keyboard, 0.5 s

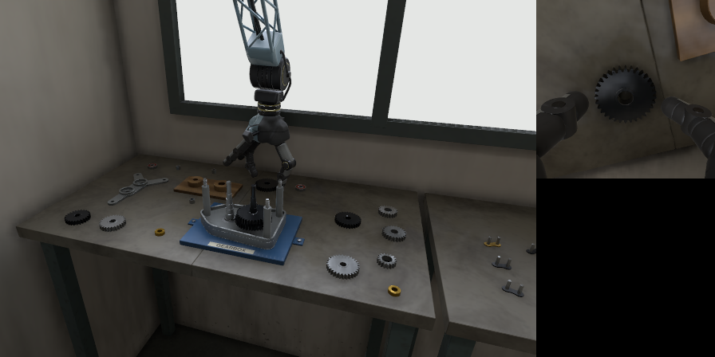R 2 424 915, -2 100 1, -80 -2 60, 71, tips 0 -48 176, 30 125 157, 0 46 178, -30 125 157. Camera 463, 0 43 90, 100 -1 0

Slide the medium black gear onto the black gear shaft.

> f26 x1 thumb 0 2 0 middle 0 -2 0
